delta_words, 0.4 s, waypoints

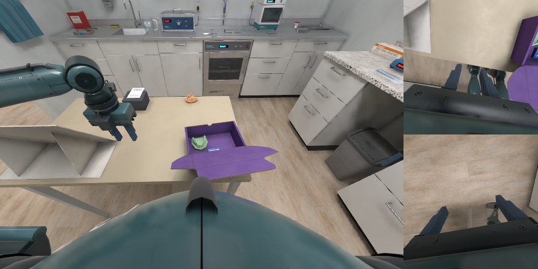R 676 442 191, 1 100 -1, 9 -1 -100, 105. L -249 344 293, 1 100 1, 100 -1 0, 40. Base. Head 0 49. Camera 1344, 0 75 66, 100 0 0

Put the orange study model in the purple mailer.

R right 0 tipaway 0 L right 0 B503487522 E501500
